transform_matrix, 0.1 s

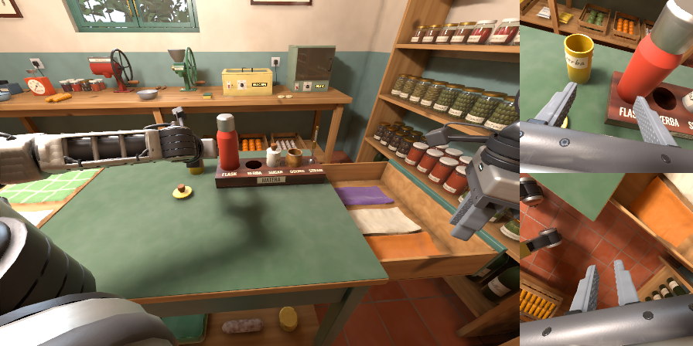R 481 -97 981, 0 -2 -100, 100 -2 0, 22. L 430 492 955, 64 54 -54, 65 -76 0, 76. Base. Head 35 34. Camera 112 51 1235, 67 48 -57, 58 -81 0
right matrix: 0.017 1.000 -0.003 0.481 1.000 -0.017 -0.021 -0.097 -0.021 -0.003 -1.000 0.981; gripper: 0.022
left matrix: 0.416 0.648 0.639 0.430 0.352 -0.762 0.543 0.492 0.839 -0.001 -0.545 0.955; gripper: 0.076
base: 0.000 0.000 0.000
head: 0.619 0.601

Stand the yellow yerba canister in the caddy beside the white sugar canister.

right matrix: 0.017 1.000 -0.003 0.481 1.000 -0.017 -0.022 -0.097 -0.022 -0.002 -1.000 0.981
left matrix: 0.397 0.673 0.624 0.425 0.362 -0.740 0.567 0.527 0.843 0.001 -0.538 0.954
